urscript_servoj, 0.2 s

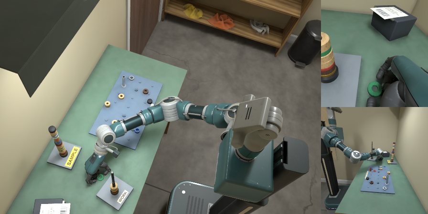R joints 52 18 -60 71 81 -59 -10, 566 85 -3, -32 24 -91, 61 79 -1, 24, tips 17 20 106, 17 74 107, 7 43 74, -10 40 66, -21 39 59. Torso joints 645. Camera 335 460 1332, 3 -52 -85, -97 -22 10
servoj([0.9148, 0.3208, -1.0425, 1.2385, 1.4087, -1.0381, -0.1724])
rq_move(191)
set_thumb([0.017, 0.020, 0.106])
set_index([0.017, 0.074, 0.107])
set_middle([0.007, 0.043, 0.074])
set_ring([-0.010, 0.040, 0.066])
set_little([-0.021, 0.039, 0.059])
set_torso([0.645])

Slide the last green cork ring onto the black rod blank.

servoj([0.9101, 0.3185, -1.0430, 1.2328, 1.4083, -1.0341, -0.1782])
rq_move(190)
set_thumb([0.016, 0.020, 0.106])
set_index([0.016, 0.074, 0.108])
set_little([-0.021, 0.039, 0.060])
